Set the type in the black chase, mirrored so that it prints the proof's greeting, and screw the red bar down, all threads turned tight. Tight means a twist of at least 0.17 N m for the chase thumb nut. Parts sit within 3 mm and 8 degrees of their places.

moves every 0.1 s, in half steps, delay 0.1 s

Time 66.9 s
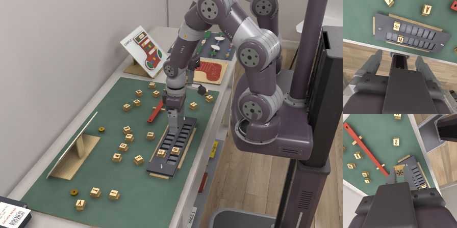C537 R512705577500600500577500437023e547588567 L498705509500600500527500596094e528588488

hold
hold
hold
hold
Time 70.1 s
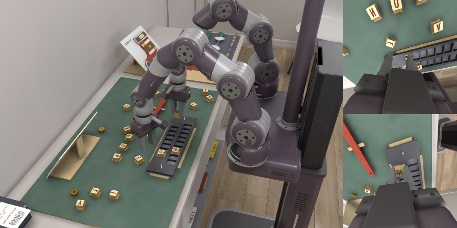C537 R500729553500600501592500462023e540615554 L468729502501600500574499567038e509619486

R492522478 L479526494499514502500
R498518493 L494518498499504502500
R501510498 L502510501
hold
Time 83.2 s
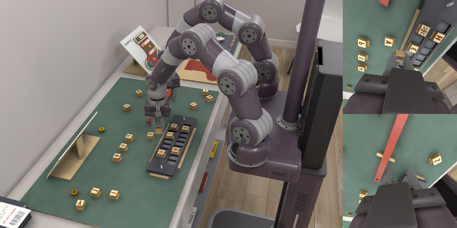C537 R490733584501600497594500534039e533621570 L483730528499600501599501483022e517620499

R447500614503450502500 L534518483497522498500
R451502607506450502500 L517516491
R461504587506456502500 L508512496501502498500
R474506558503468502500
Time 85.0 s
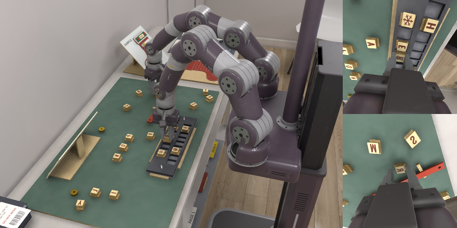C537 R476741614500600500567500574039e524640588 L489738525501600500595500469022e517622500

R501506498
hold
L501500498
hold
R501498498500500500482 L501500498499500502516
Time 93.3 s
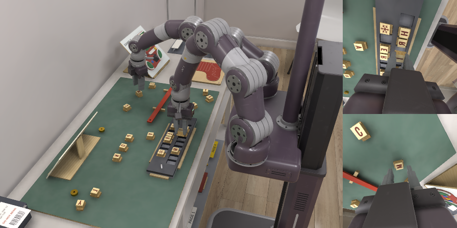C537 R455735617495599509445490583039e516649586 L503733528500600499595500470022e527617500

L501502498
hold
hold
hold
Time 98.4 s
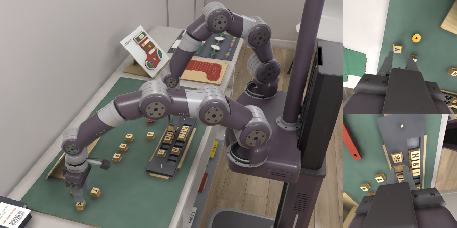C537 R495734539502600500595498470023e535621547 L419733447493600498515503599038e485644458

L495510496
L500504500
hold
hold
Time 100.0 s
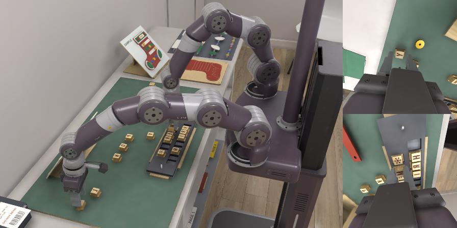C537 R495736540502600500595498469023e534622547 L417737447492600496511504599038e483648457

R502524501 L502526501
R502514501 L502516501
L503504502
hold
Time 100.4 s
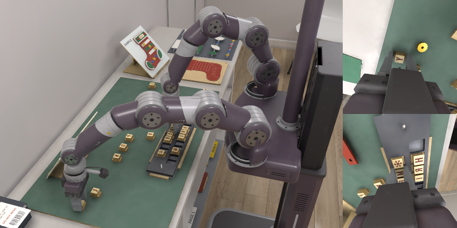C537 R495741540502600500595498469023e532625547 L417743447492600496511504599038e482652457

R504500501
hold
R502500501500500500516 L503498500500500500482
R502500501
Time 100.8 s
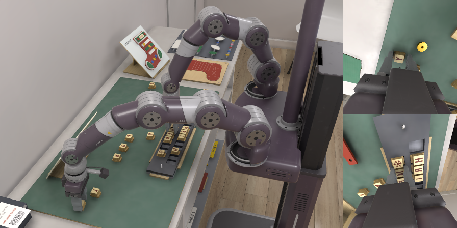C537 R495741540502600500595498469026e532625547 L417743447492600496511504599035e482652457

L502496501
hold
L502496501500500500497
R503492502 L504492501
R502484501 L504482501
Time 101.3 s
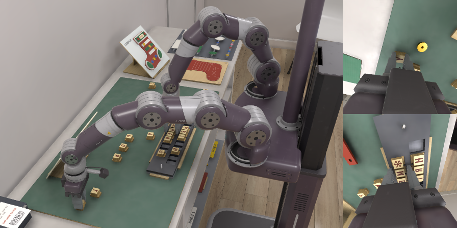C537 R495740540502600500595498469039e532625547 L417742447493600497511504599022e482652457

R500468503500498500500 L503462502500502500500
R495458509500494500500 L507446508500506500500
R478464524502480501500 L522446520500518500500
R459478542503466502500 L540454537500532500500
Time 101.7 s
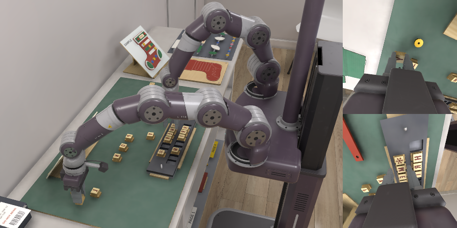C537 R492733543502600500597498476039e534621549 L419733449492600497517504598022e485644458

R434490563503454502500 L561472559500548500500
R414496582505446504500 L580488576501560498500
R402500593506440505500 L594496588501566498500
R398500595508440506500 L598498591501568498500
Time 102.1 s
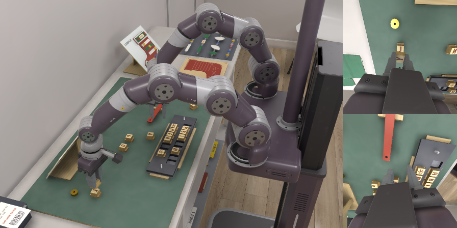C537 R478732556500600503600500509039e529625554 L432729461492600500550504586022e491633463

R397498597507440508500 L600498593501568496500
R395498596504438508500 L603498595501568496500
R403500589504440508500 L603498595500568497500
R416502579504444508500 L603498595501568498500
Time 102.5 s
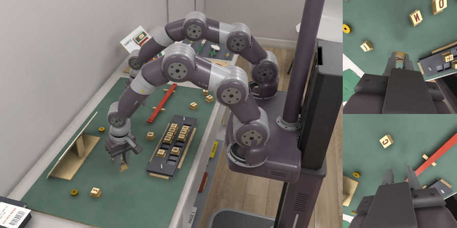C537 R456732576494600503585503552039e519636564 L453729482494600504586503551022e503623472

R438506558504456508500 L602498594501568496500
R458512536502468507500 L601500591501568496500
R479514517502482504500 L593500585501568496500
R493512505 L584502575501562496500
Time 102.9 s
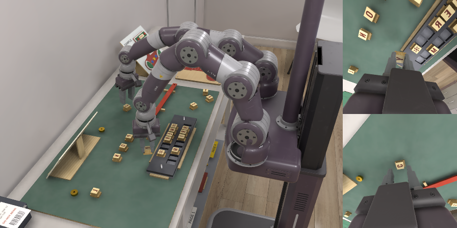C537 R443735588490599502566505575039e512650572 L476729504499600505600502497022e515616484

Re497510500 L563510556501550498500e513496536
L541516535501534498500
L521518519501518498500
R501502498 L508516506501508498500
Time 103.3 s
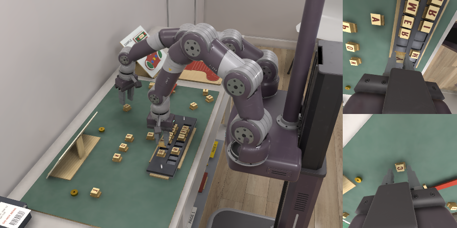C537 R443735588489599502565505575039e511651572 L485732512501600505596501471022e517616489

L503508500
hold
hold
hold
hold
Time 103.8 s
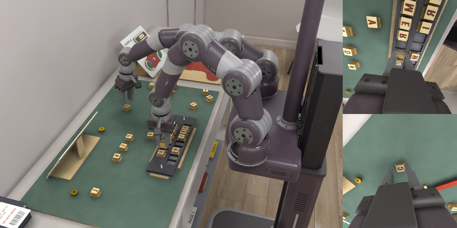C537 R443736588489599502566505575039e511651572 L485734513501600505595500469022e516617491

hold
hold
R502496497 L501500498
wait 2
L501498498
hold
R501500498
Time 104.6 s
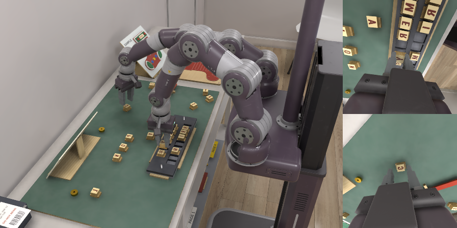C537 R443736588489599502566505575039e511651572 L485734512501600505595500469022e516618491

R502504497 L500502500
R505510497 L498510499
R504524498 L500522497
R501532498 L501528498
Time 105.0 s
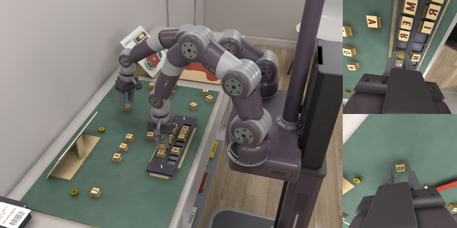C537 R443738587489599502566505575039e511651572 L485736512501600505595500469022e516618491

R501528498 L503524500
R503516500 L503514500
R503506500 L501506498
hold
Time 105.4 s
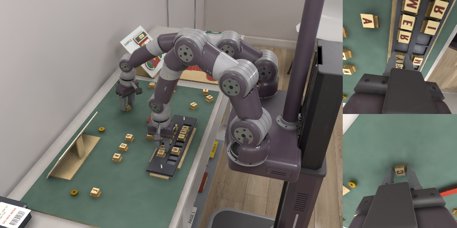C537 R443743587489599502566505575039e510655572 L485740512502600505595500469022e513622492

hold
L501500498500498500500
hold
R501498498500500500482 L501500498500500500516
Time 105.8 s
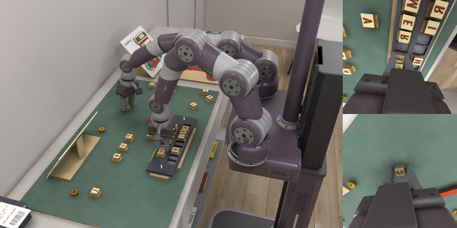C537 R443743587489599502566505575039e510655572 L485740512502600505595500470022e513622492

hold
hold
hold
R503496500500500500496
R503490500 L502492501
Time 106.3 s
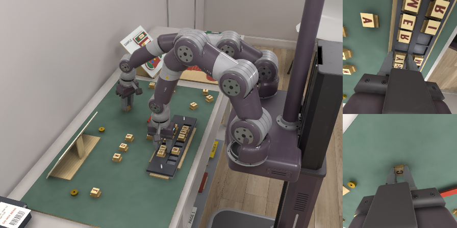C537 R443743587489599502566505575023e510655572 L485740512502600505595500469038e513622492

R503482500 L502482501
R504464498500498500500 L501466498500494500500
R507446495500494500500 L500454497500486500500
R523442487500480500500 L494456495500466500500
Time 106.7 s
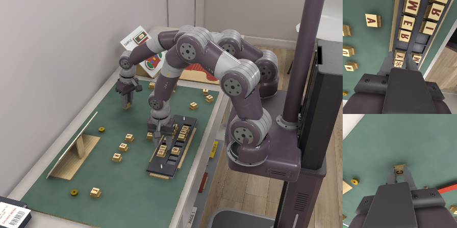C537 R444738587489599502565505576023e511652572 L485735512501600505596500473038e515619491

R542450477500462497500 L488468493498444499500
R567468461501440496500 L478482490498424499500
R591486447502422494500 L467494487497410500500
R610496439502412494500 L458498485497404500500
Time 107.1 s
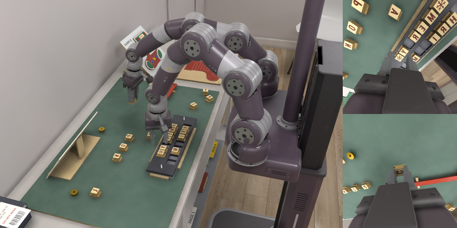C537 R454729581490599499535505594023e517639570 L481730510499600505598500518038e517615488

R618498436503410493500 L454498487498404499500
R620500432503408493500 L453500491498402499500
R622500434503408493500 L455500495498402499500
R621500435502410494500 L463498504498404499500
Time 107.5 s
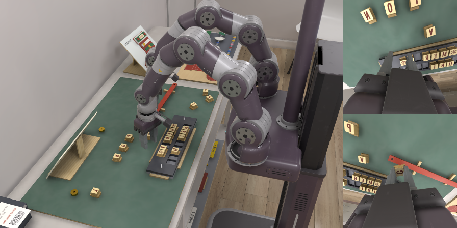C537 R479729567495600496469502595023e530625563 L471730508498600502561500579038e512618488

R617500437504410495500 L473498514498404499500
R610502442505412497500 L483498525500404500500
R598506448505416497500 L489498532500402500500
R572512461502434497500 L499498543501402498500
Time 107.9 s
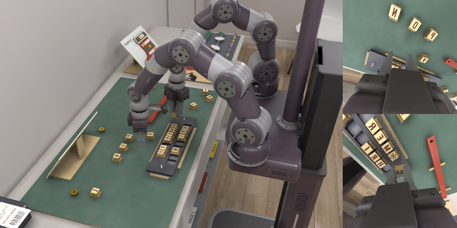C537 R502730554498600498418500557023e542616556 L465730512498600499493500600038e508621490

R547518476501454498500 L507500546501404498500
R526520487500474500500 L511500547501404498500
R511518493 L515498545501402498500
R504510498 L516498538503404500500
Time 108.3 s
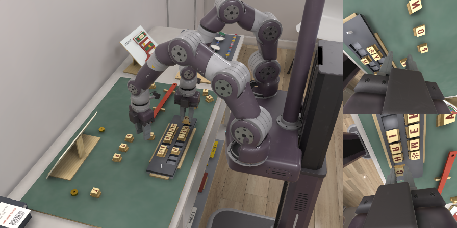C537 R511733549500600499405500530023e546615553 L466730522500600499429501571038e508623496

R503502500500500500500 L515498530503410500500
L511498519501430498500
L508498512500452500500
L503498505500474500500
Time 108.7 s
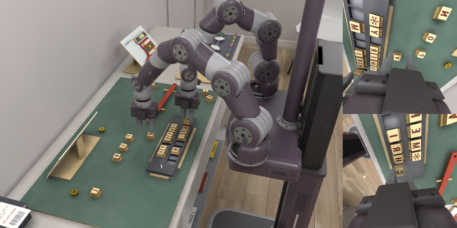C537 R511734549500600499405500530023e545616553 L468730528500600500401500516038e510624499

hold
L501498498502498501500
hold
L503498500500500500500
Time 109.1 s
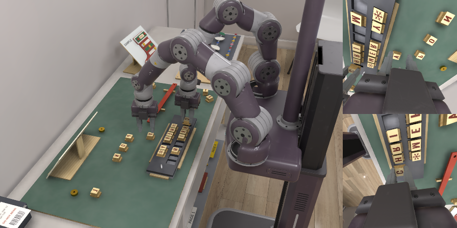C537 R511734549500600499405500530023e545616553 L468730528500600500401500511038e510624499

hold
hold
hold
R500504500
R502510501
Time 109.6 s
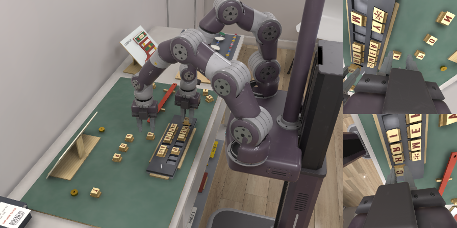C537 R511734549500600499405500530023e545616553 L468730528500600500401500511038e510624499

R503520500
R503528500
R500522500
R500512500
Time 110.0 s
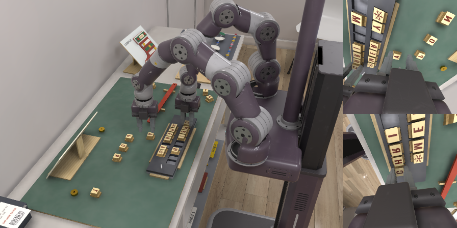C537 R511739550500600499405500530023e542619552 L468730528500600500401500511038e510624499

R503506500
hold
hold
R501498498
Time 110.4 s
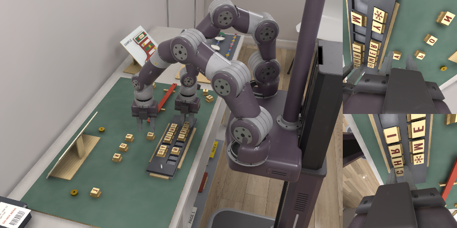C537 R511740550499600499405500530023e541620552 L469730528500600500401500511038e510624499

hold
hold
hold
R503498500500500500516
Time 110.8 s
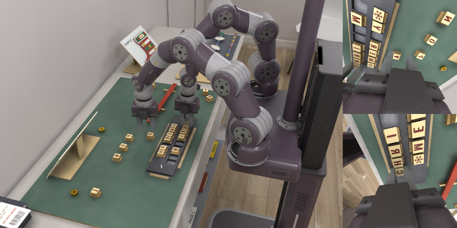C537 R511740550500600499405500530023e541620552 L468730528500600500401500511038e510624499

hold
hold
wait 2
R501492498 L503498502500502500500
R503482500 L505500509500504500500
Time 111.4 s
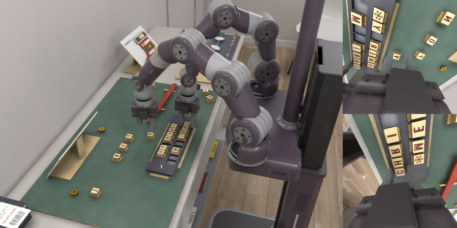C537 R511740550500600499405500530039e541620552 L468730528500600500401500511038e510624499

R505468504500502500500 L508502522500508500500
R508464516500512500500 L512506527500510500500
R516474538500530500500 L512514527500510500500
R524484566500546500500 L509520520502508501500
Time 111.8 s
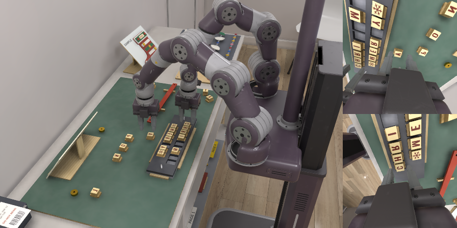C537 R512735551500600499406500534039e545616554 L470731532500600500401500516038e510625502

R535494594501562498500 L505520509
R543498616501572498500 L503514502
R546500629503576500500 L500506500500500500500
R549500634503576500500
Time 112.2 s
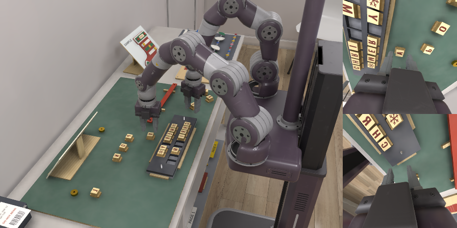C537 R518733570499600498429501570039e550613564 L471735535500600500402500520038e509628504

R552498636502578497500
R552498631502576497500
R546500621504574498500
R539502602504566498500
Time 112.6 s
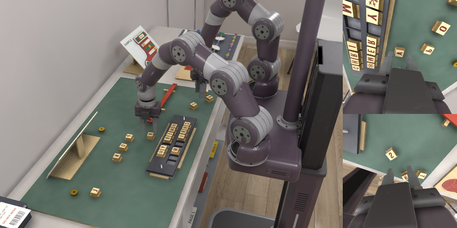C537 R529733599499600498478502598039e555614578 L471735535500600500402500520038e509628504

R528506574504550498500
R519508543504534498500
R508510519503516500500
R503508505501506498500
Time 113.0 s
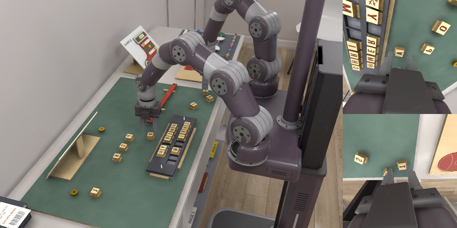C537 R535734616499600500518501598039e558617588 L471735535500600500402500520038e509628504

hold
R501500498
hold
hold
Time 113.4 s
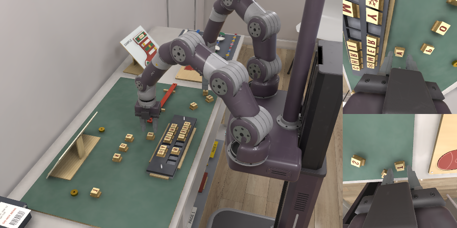C537 R535736616500600500519500598039e557618589 L471735535500600500402500520038e509628504

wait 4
R500498497
hold
hold
L503504500
L503512500
L503524500
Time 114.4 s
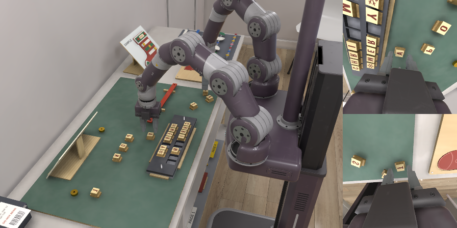C537 R535736616500600500519500598039e557618589 L471736535500600500402500520038e509629505

L503532500
L501528498
L502518497
L501506498
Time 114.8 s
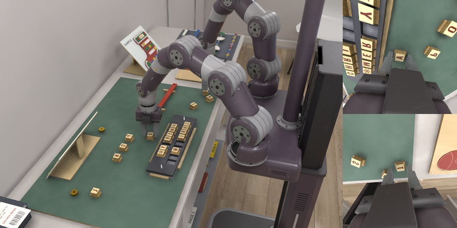C537 R535736616500600500519500598039e557618589 L471742535500600500402500520038e507633506

R502496497 L501500498
hold
hold
L501498498500500500482
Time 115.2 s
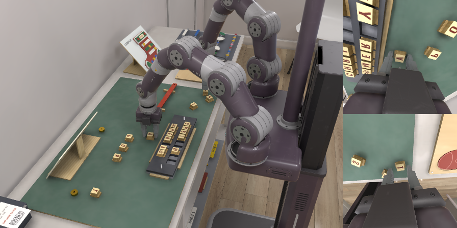C537 R535735616500600500519500598039e557618589 L471743535500600500402500520038e507633507

hold
hold
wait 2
L500492497500500500497
L500482497
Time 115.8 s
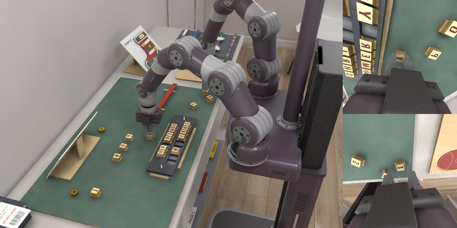C537 R535735616500600500519500598039e557618589 L471743535500600500402500520022e507633507

L502464497502502501500
L504448495500508500500
L505446494500526500500
L507456491500546500500
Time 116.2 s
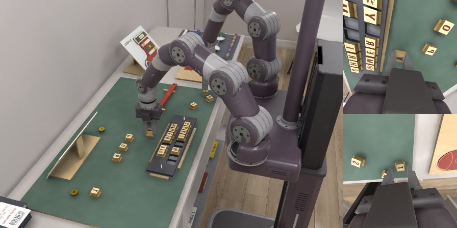C537 R535735616500600500519500598039e557618589 L471736535500600500403500522022e509629505

L511474483500568500500
L514488476500586500500
L521496468500594500500
L526498462500596500500
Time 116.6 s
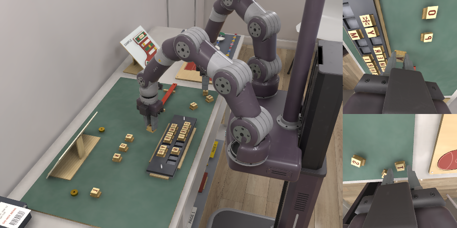C537 R535735616500600500519500598039e557618589 L473730532500600500424500565022e512623501

L529500457500596500500
L532498454500598500500
L533498452500598500500
L532498454500596500500
